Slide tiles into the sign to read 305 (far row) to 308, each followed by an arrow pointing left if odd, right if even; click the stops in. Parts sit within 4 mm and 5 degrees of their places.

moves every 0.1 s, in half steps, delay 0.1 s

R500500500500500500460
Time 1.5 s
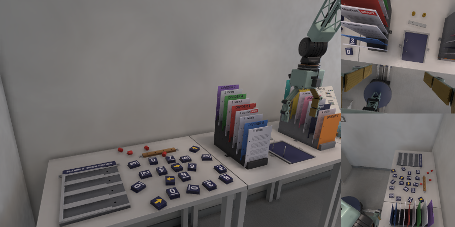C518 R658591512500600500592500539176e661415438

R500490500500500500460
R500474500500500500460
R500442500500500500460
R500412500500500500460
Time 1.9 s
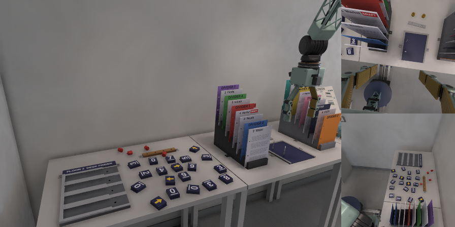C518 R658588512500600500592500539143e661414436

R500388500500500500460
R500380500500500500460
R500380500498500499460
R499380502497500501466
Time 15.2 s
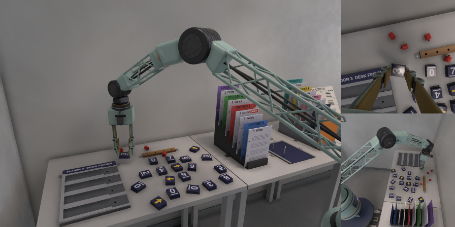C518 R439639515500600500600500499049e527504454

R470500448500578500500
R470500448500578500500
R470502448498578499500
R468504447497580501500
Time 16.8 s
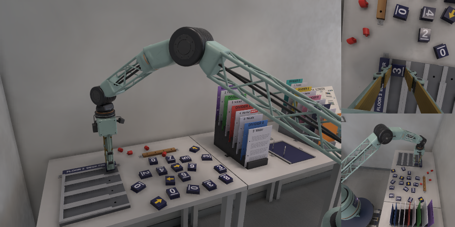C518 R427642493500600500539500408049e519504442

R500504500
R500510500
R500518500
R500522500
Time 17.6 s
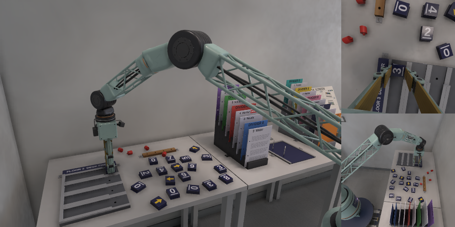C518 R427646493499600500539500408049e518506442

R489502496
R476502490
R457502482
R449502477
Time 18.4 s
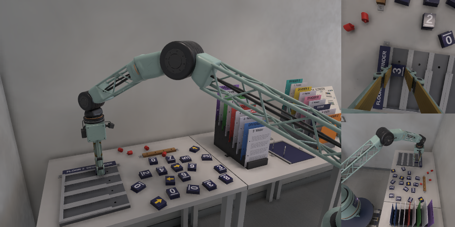C518 R415646488500600500539500408049e512515439

hold
R500502500
hold
hold
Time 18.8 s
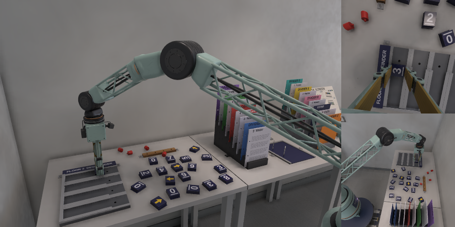C518 R415646488500600500539500408049e512515439

R500502500500498500510
hold
R500502500500500500500
hold
hold
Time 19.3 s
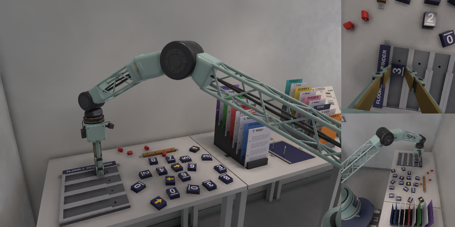C518 R415646488500600500539500408059e512515439

hold
R502492501
R505476503
R527468513500502500500
R559474530500504500500
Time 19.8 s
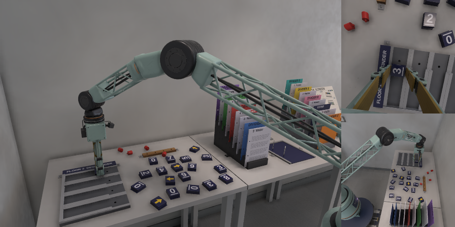C518 R415645488500600500539500408059e512513439

R591488546500506500500
R610494557498506499500
R619498562498508499500
R622498564498508499500
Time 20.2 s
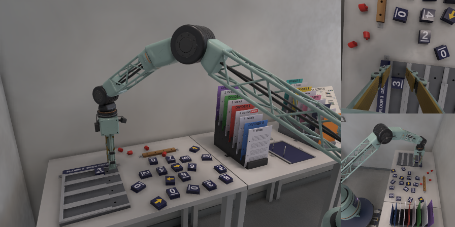C518 R434641498499600500536501407059e526498446

R625498563499508497500
R623500562499508497500
R620504560500508496500
R615508560500508496500
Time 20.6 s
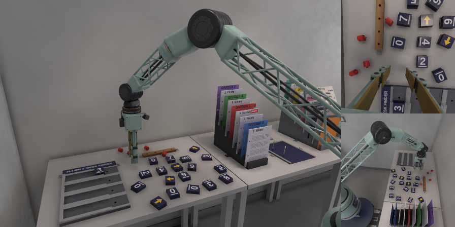C518 R460641511498600500530500405059e540488454

R595512548500506496500
R563520532
R530518515500502496500
hold
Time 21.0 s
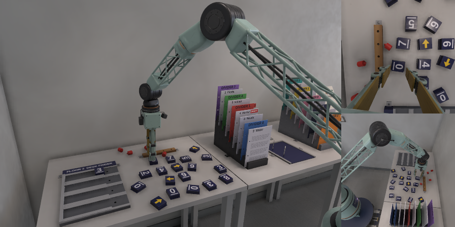C518 R476644519498600500527500404059e546485459

hold
hold
hold
R500510500
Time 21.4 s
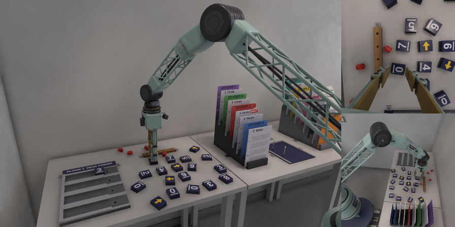C518 R477645520500600500526500403059e546486459

R500518500
R500524500
R498520499
R500512500
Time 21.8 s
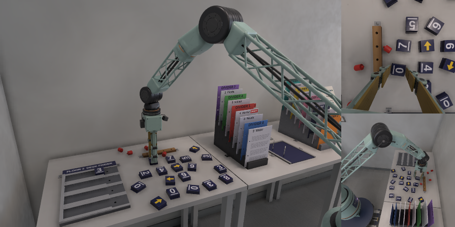C518 R477648520500600500526500403059e545488460

R500504500
hold
hold
R500500500500500500460
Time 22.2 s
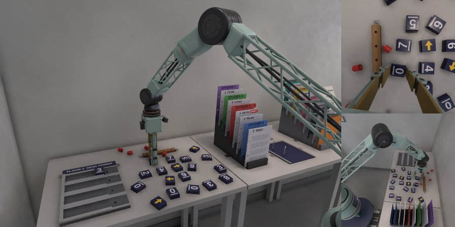C518 R477649520500600500526500403059e545489460

R500500500500500500460
R500500500500500500460
R500500500500500500460
R500500500500500500490
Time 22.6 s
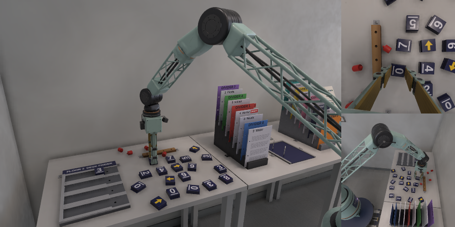C518 R477649520500600500526500403049e545489460

R500500500500500500490
R500498500500500500490
R500486500
R498472499
R497456498500492500500
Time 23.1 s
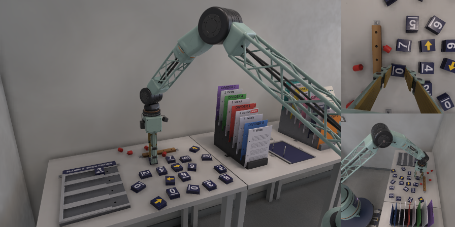C518 R477647520500600500526500403049e545487460

R490452494500482500500
R476464486500456500500
R461482480500432500500
R454500476501414498500
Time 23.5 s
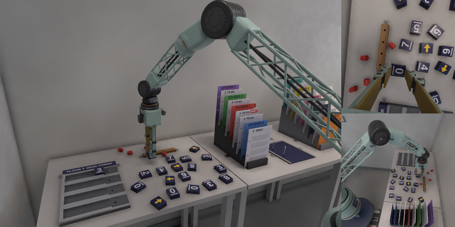C518 R473639517500600500553500415049e545484456

R451500476500408500500
R451500474499408502500
R449500473499408502500
R449502473499408502500
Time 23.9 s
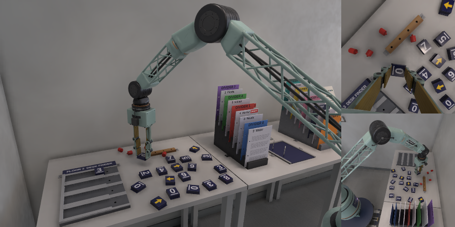C518 R464639513500600500590500457049e541487454

R449502473500408500500
R451500474499408502500
R451500474501408503500
R451500474499408502500
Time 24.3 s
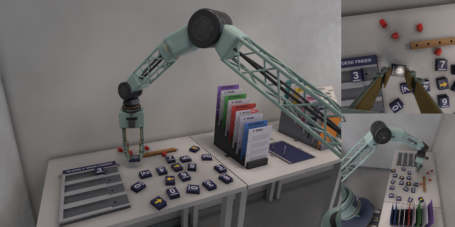C518 R453639507501600500597499522049e535491451

R451500474499408502500
R450500475500408500500
R449500473501408503500
R449500473501408503500
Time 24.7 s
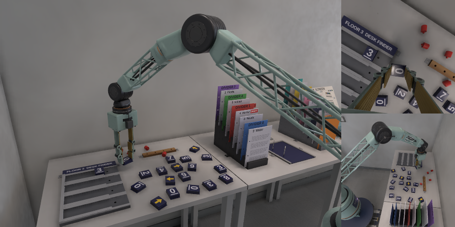C518 R443639502501600500563500578049e529495447

R451502474499408502500
R451500474499408502500
R452504475499408502500
R454508476501416503500
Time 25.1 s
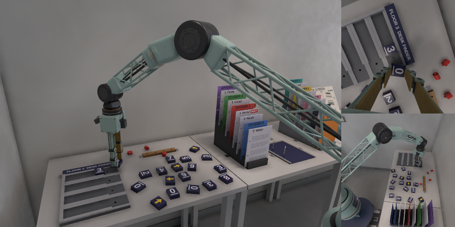C518 R433639496501600500502500600049e524500444

R463514481501436503500
R477512489501458503500
R489508496499480502500
hold
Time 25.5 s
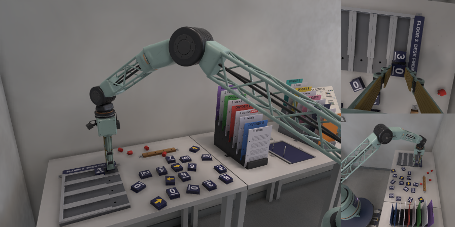C518 R426642493500600500461500592049e519504442

hold
hold
R502504501
R502510501
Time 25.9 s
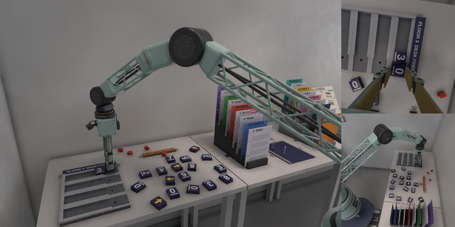C518 R426642493500600500461500592049e519505442

R500518500
R500522500
R500520500502498501500
R500512500
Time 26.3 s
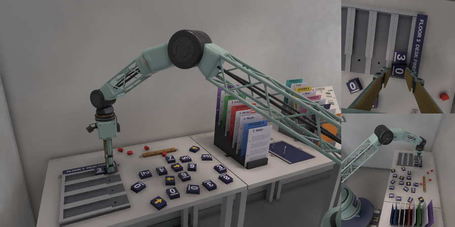C518 R426646493500600500461500592049e518506442

hold
hold
R489502496500502500500
R476502490
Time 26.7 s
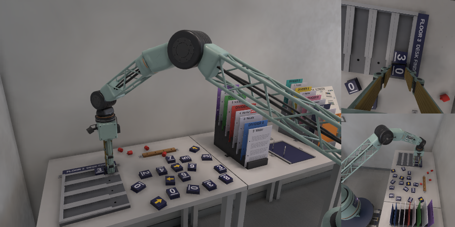C518 R426646493499600500461500592049e518507442

R457502482
R449502477500500500500
R452502479
R467502485
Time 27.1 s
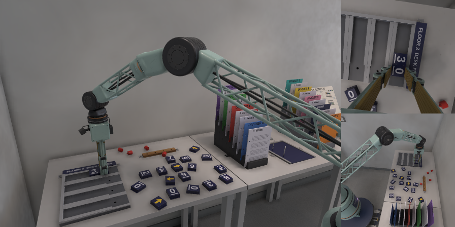C518 R417646489501600500461500592049e512514440

R483502493
R495502497
hold
hold
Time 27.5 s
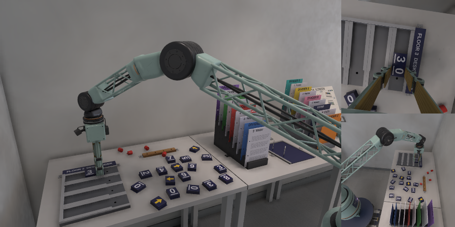C518 R415646488500600500461500592049e511515439

hold
R500502500500500500510
hold
hold
hold
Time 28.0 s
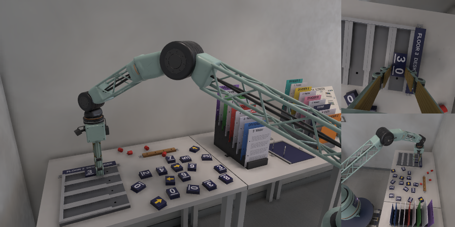C518 R415646488500600500461500592059e512515439

R500498500
R504484500
R513470505500494500500
R544468516500482500500
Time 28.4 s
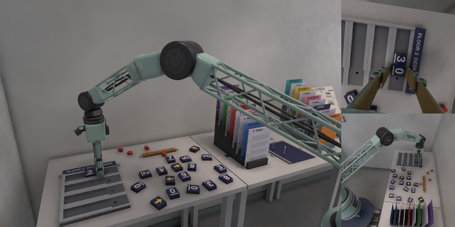C518 R415646488500600500461500592059e512514439

R578482529500468500500
R610492538500456500500
R624494544498448499500
R631498546499446497500
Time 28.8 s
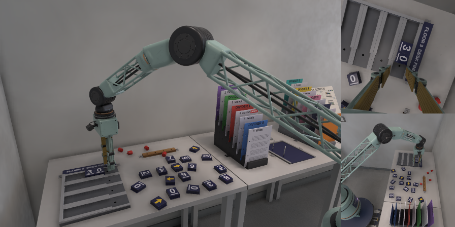C518 R429641493499600501443499582059e521501442

R632498547499446497500
R632500544499446497500
R632500547500444496500
R631500546500444496500
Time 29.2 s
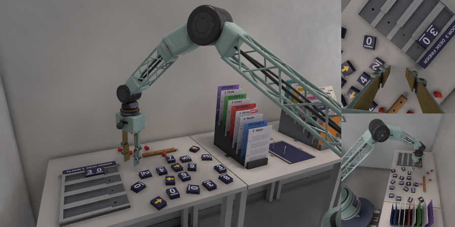C518 R459641503498600500413498550059e539484449

R631498546500446496500
R632498547500446496500
R631500549500446496500
R631500549500446496500
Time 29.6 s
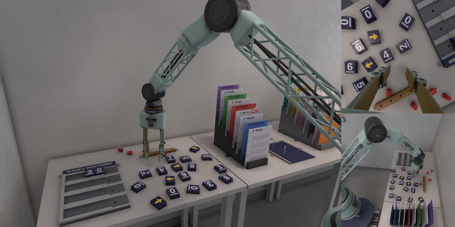C518 R483641512498600500402498517059e550477454

R630502548500446496500
R627506544500448496500
R615510541500452496500
R584516530500466496500
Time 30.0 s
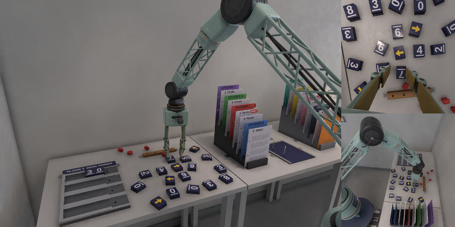C518 R512642522498600500403498475059e568471462

R548520516500480496500
R519516507
R505506503500498496500
hold
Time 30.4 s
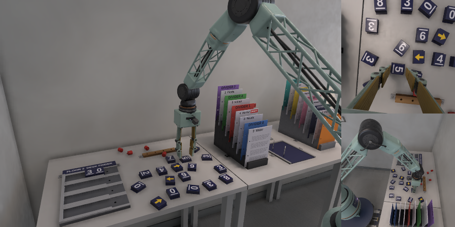C518 R522645525498600500408498462059e571471465

hold
R498510499
R498518499
R500524500
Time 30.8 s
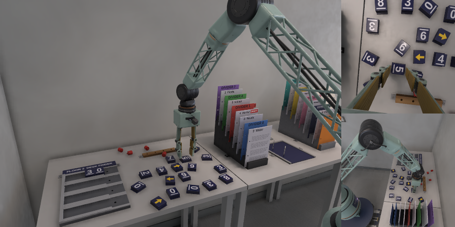C518 R522645525500600500408499462059e570472465

R500520500
R500512500
hold
hold
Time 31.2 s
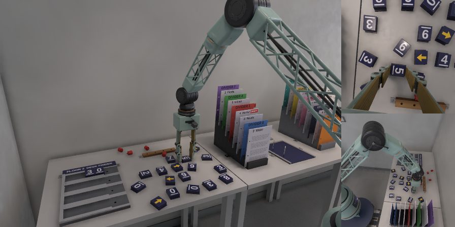C518 R521650525500600500407500462059e568474467

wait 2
R500500500500500500460
R500500500500500500460
R500500500500500500460
R500500500500500500460
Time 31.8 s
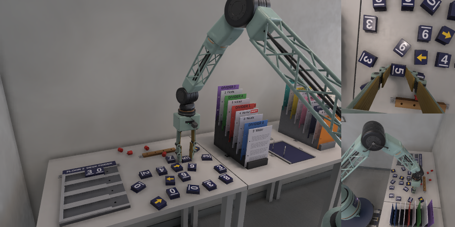C518 R521650525500600500407500462053e568474467

R500500500500500500490
R500500500500500500490
R500492500500500500490
R500480500
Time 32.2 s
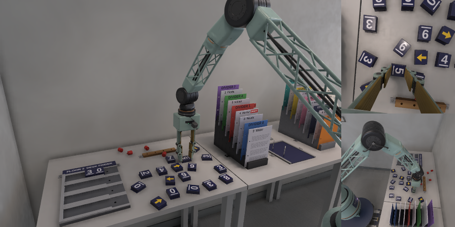C518 R521649525500600500407500462049e568474467

R497462498500502500500
R487450495500506500500
R460456486500518500500
R425476475500536500500
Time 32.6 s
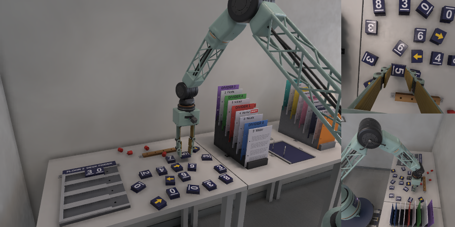C518 R520641524499600500406499465049e570470464

R393492466499550497500
R380500460499554497500
R375500457500556500500
R375502457501558505500
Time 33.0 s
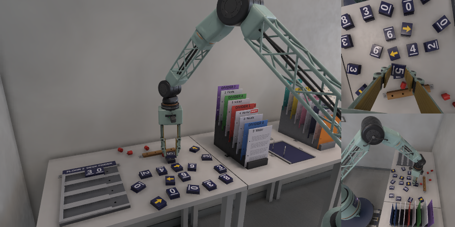C518 R495639516502600500400502504049e556475456

R375500457501560505500
R374502459500560504500
R372502458500558504500
R374502459500558504500
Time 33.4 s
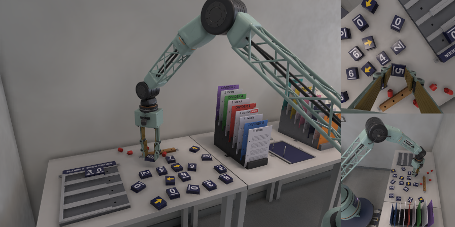C518 R472639508502600500409502541049e546480452

R374500459501558505500
R374502459501558505500
R376504458501558503500
R376506458501558503500
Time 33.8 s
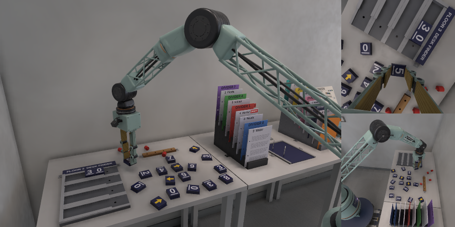C518 R444639499502600500437501578049e528494445

R393514466500548504500
R424524476501534505500
R458530489500520507500
R484526495
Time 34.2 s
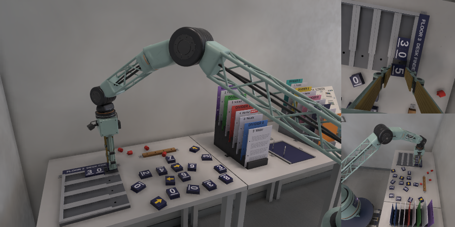C518 R427642493502600500459500591049e519504442

R497520501
R502516501
R501512503500500500500
hold
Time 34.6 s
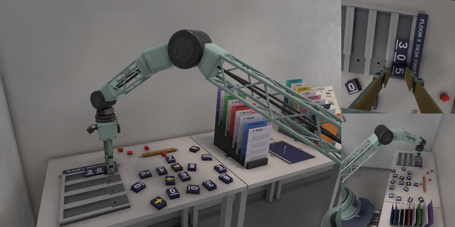C518 R426647493499600500461500592049e518507442

hold
hold
R490504497
R478502490
R459502483
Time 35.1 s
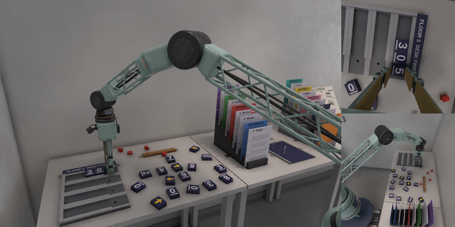C518 R424646492500600500461500592049e517508442

R449502477
R452504479
R467502485
R483504493
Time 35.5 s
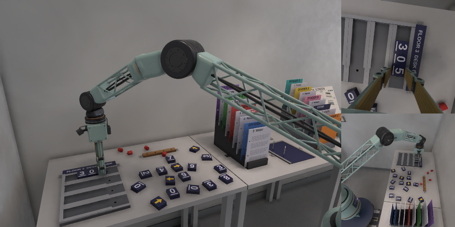C518 R416646488501600500461500592049e512515439

hold
hold
hold
R502502501500500500510
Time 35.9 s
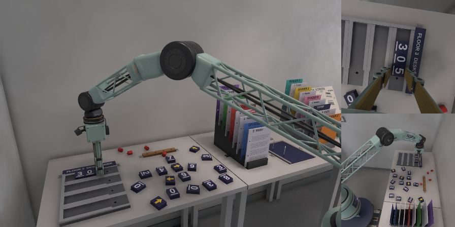C518 R415646488500600500461500592049e512515439

hold
hold
hold
hold
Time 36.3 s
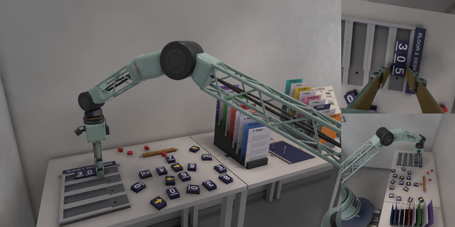C518 R415647488500600500461500592059e512515439

hold
R502494501
R503480502
R522470513500506500500
R553472528500512500500
R584484546500520500500
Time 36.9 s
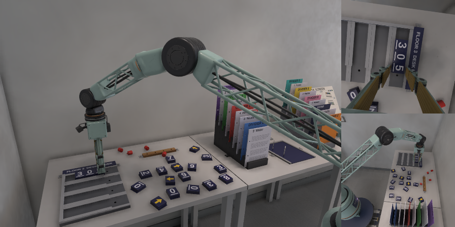C518 R420642491500600500464500593059e515509440

R607492560500526500500
R617498566498528499500
R620498568498528499500
R619498567499528497500
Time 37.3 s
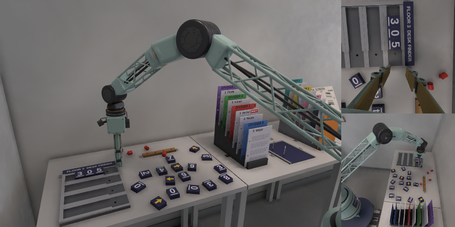C518 R439641502499600500480499598059e525499446

R620498565499528497500
R620500568499528497500
R623500567500530496500
R619500567500530496500
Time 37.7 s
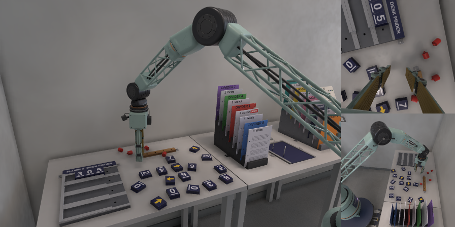C518 R467641517498600500503500600059e542487456

R620500565500528496500
R620500568499528497500
R620500568499528497500
R619500567500528496500
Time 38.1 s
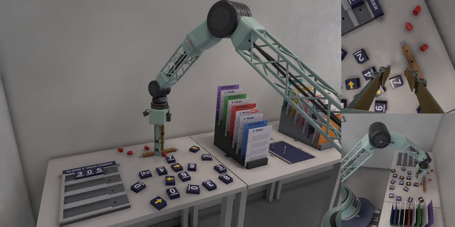C518 R492641531498600500524501597059e556482465

R620500565500528496500
R620498565502528497500
R620500568502528497500
R618504564500528496500
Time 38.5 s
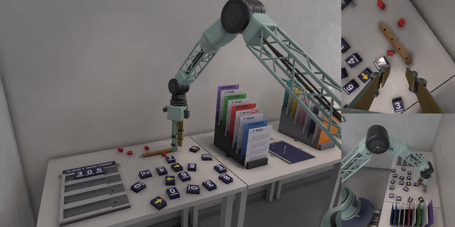C518 R513641542498600500540501591059e566479471

R613510564499528497500
R593514551499522497500
R560520532502514497500
R528518516502506497500
